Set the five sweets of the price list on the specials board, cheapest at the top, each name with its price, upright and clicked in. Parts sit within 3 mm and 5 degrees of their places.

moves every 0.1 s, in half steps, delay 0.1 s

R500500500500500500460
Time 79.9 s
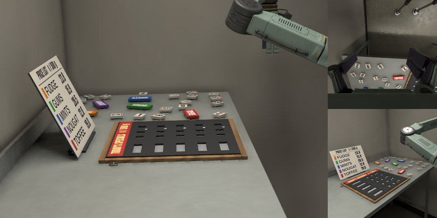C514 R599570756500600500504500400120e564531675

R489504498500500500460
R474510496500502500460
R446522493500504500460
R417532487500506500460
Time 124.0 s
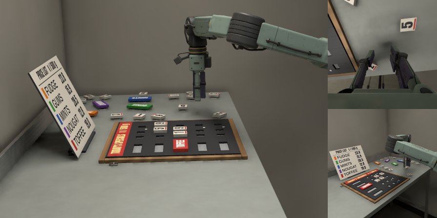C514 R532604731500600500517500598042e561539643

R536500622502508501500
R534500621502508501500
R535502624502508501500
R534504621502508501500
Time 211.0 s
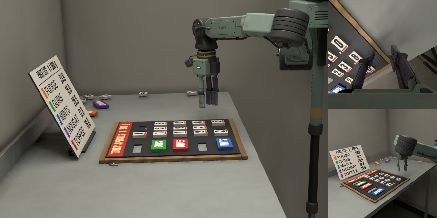C514 R536604705500600499563501578042e586537630

R490500625502462501500e374510569
R490500625502460501500e381506582
R491500628502460501500e390496597
R492500626502462501500e400508601
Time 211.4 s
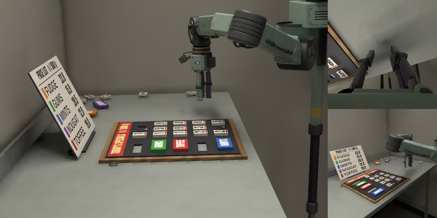C514 R534604732500600499538501592042e559538645

R491500623502462501500e413506606
R491502623502460501500e427494613
R490500625502460501500e433510616
R491500623502462501500e443518615
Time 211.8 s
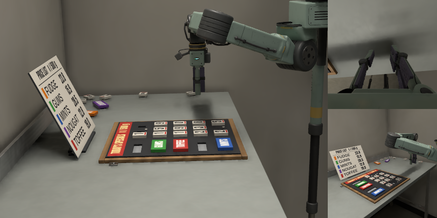C514 R533604758501600499510501599042e539537669

R491504623502462501500e456506620
R491508623502462501500e470496620
R491510623502462501500e480498619
R491514616502464501500e489504612
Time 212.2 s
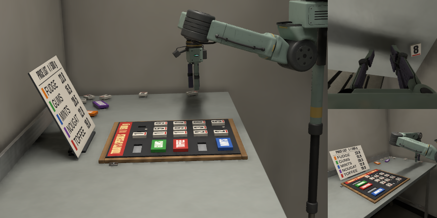C514 R531605785501600499482501598042e529539695

R491518604502468501500e494508599
R493520578502476504500e498510573
R493520550502484504500
R496512523502492501500
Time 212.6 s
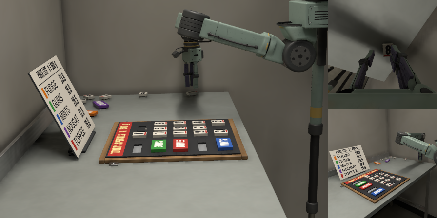C514 R530608806500600499461501592042e527541717

hold
R498500499
R498500499
R498502499
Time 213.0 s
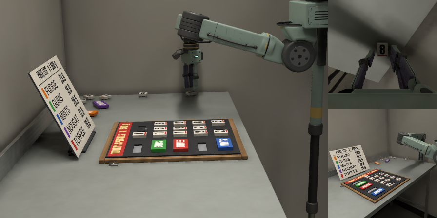C514 R529610809500600500457500590042e527542719

R498512499
R498524499500498500500
R498526499
R500520500500500500481
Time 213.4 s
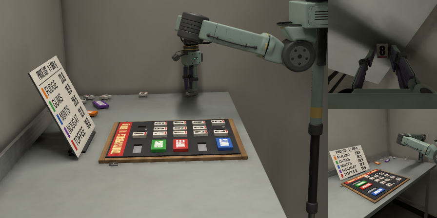C514 R529612809500600500457500590042e527543719

R500512500
R500506500
R500502500
hold
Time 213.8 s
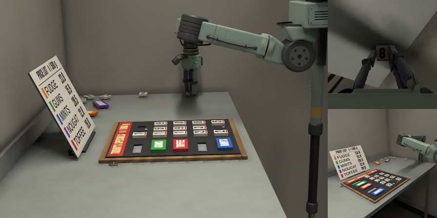C514 R529615809500600500457500590032e527544720

hold
R500486500
R499470497
R500464484
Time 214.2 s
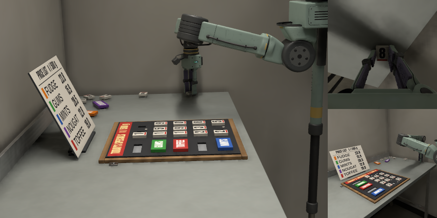C514 R529614809500600500457500590031e527544719

R503466464500502500500
R506472436500506500500
R508474409500510500500
R510480390500510500500
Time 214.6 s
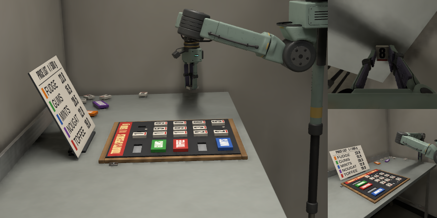C514 R530607802500600500459500591031e528539711

R511484381498510499500
R512492379499512497500e526500383
R512498376498512499500e534508378
R510500378498512499500
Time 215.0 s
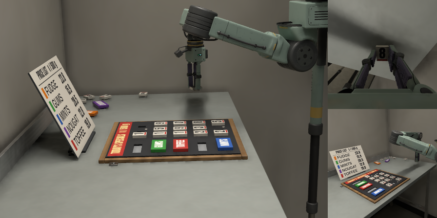C514 R532604777499600501466499594031e532536687

R512500376497512498500
R512500376497510498500
R512502376498510499500
R510502375498512499500e584530387
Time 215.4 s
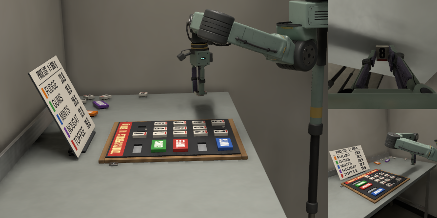C514 R534604752500600500474500597031e544538662

R512500376498512499500
R510500378498512499500
R512500376498512499500
R512500376498512499500
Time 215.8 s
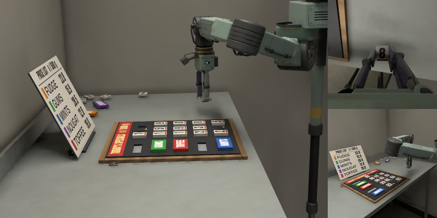C514 R537604725499600500482500598031e564545639

R510502378498510499500
R510502378498510499500e617546449
R509504377498512499500
R509508377498512499500e616526474
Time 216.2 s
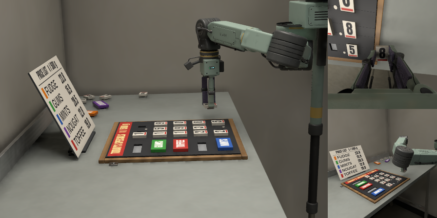C514 R540604699500600500490499600031e590553625

R511512381498510499500e618496487
R510516382498510499500
R510518398500510500500
R506520424
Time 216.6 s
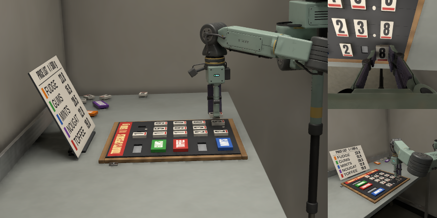C514 R542606674500600500498500600031e614557621

R504520451497504501500
R500514477
hold
hold
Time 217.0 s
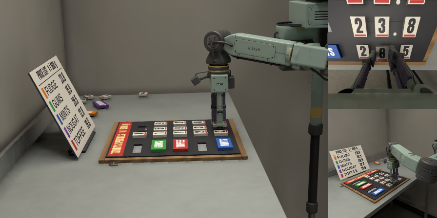C514 R543610662500600500502500600031e623561621

hold
R502504501
R502508501
R500512500
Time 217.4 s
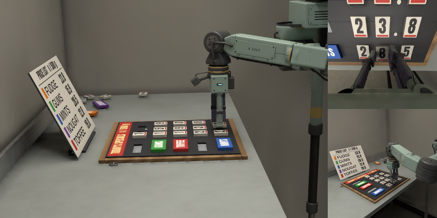C514 R543611662500600500502500600031e623561621

R500518500
R500524500
R500526500
R500530500
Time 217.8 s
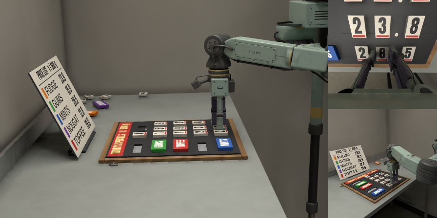C514 R543613662499600500502500600031e623562621

hold
R500514500
R500498500
R500496500
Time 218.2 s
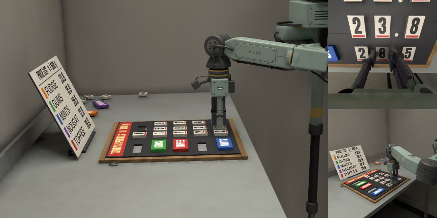C514 R543613662500600500502500600031e623563621

hold
hold
R500496500501500498510
R500496500501500498508
hold
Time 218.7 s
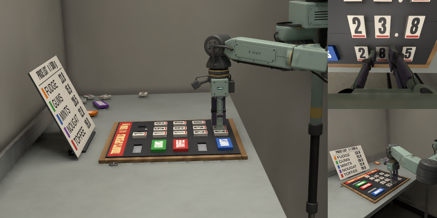C514 R543613662500600500502500600031e623563621

R500496500
R500486500
R499476502500502500500
R490470513500506500500
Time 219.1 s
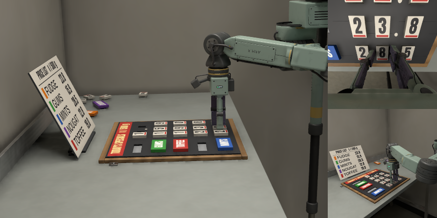C514 R543611662500600500502500600039e623562621

R478472529500510500513
R459476552500520500500
R442480573500528500500
R430484589500534500500
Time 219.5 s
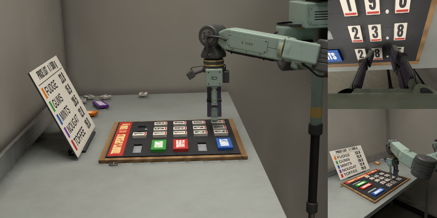C514 R538605668500600500510500599047e614557621

R423488596500536500500
R425494597500538500500
R425498597502538501500e374498543
R422500598502538501500e378502551
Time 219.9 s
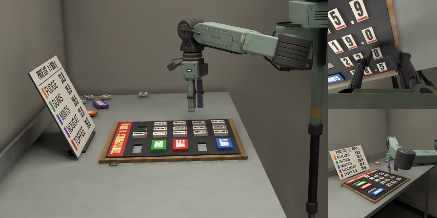C514 R523603688501600500536500593052e587553626

R421500600501538503500e384498561
R421500600499538502500e392496568
R422500598499538502500e399498575
R422500598502538501500e408500580
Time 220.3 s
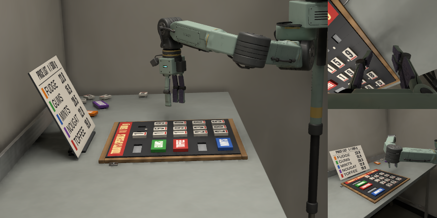C514 R506602709501600500560500580052e561552639

R422502598502538501500e412506587
R422502598501538503500
R423502596501538503500
R427500589501536503500
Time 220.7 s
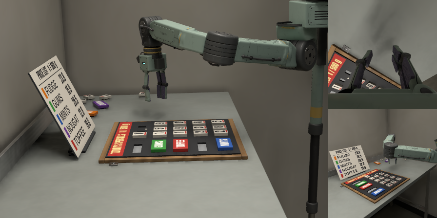C514 R490602730501600500580499560052e542553657

R434500582502532501500
R449500561502524501500
R467502536501514503500
R484502516
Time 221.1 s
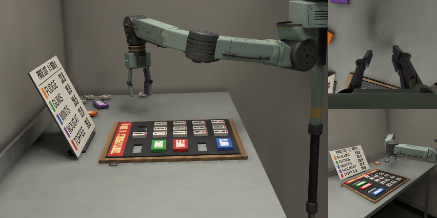C514 R477602747501600500592499540052e531553676

hold
hold
R499500497500500500500
hold
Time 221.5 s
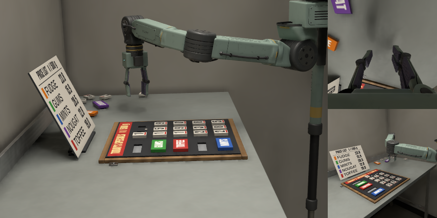C514 R474602749500600500593500538052e530553679

hold
hold
B506496500
B518488500
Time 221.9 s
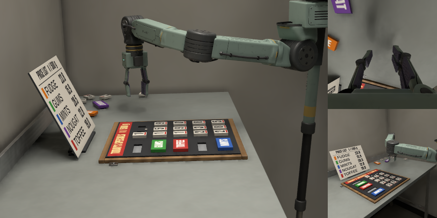C514 R474602749500600500593500538052e530553679

B531479500
B540472499
B547467499
B548466500
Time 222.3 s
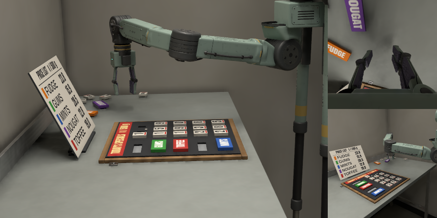C514 R460603758500600500593500538052e519553686

B547467500
B541471500
B532478499
B520486500
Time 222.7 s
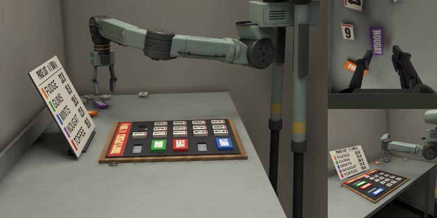C514 R441603771500600500593500537052e498553699

B507495500
hold
hold
hold
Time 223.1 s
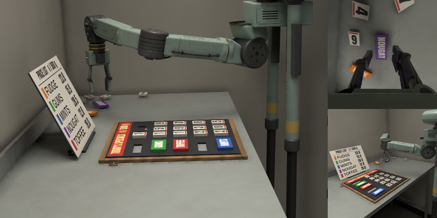C514 R438602773500600500593500537052e493553703

hold
hold
hold
R499508497
R498520496
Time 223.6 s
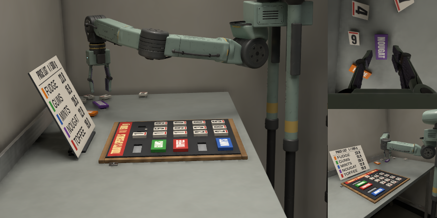C514 R438603773500600500593500537052e493553703

R499530495
R499534495
R499534497
R499532497
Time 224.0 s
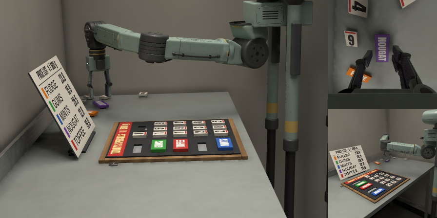C514 R437609772500600500593500537052e493556702

R498528499
R500524500500500500480
R500514500
R500508500
